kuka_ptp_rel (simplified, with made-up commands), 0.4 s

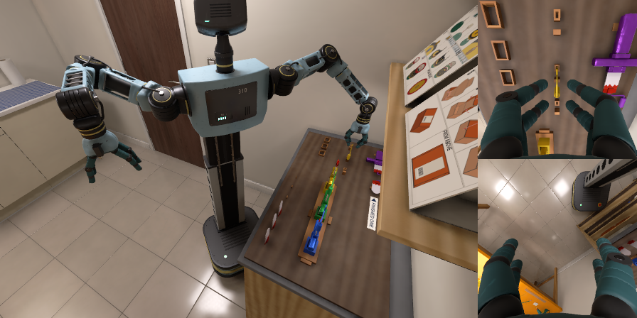R joints 64 135 -49 135 -62 92 98, 223 -430 1270, 0 0 -100, 0 100 0, 112, tips 19 -66 131, 19 66 131, -19 66 131, -19 -66 131. L joints 68 115 -110 87 -76 51 5, 165 656 992, 0 0 -100, 77 64 0, 27, tips 19 22 131, 19 -21 131, -19 -21 131, -19 21 131. Torso joints 884. Base. Camera 819 -240 1725, -71 26 -66, 37 93 -3

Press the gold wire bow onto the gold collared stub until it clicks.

L: PTP_REL {A1 -0.09, A2 -0.05, A3 0.03, A4 0.23, A5 -0.15, A6 -0.11, A7 0.32}
L: GRIP(27.2)
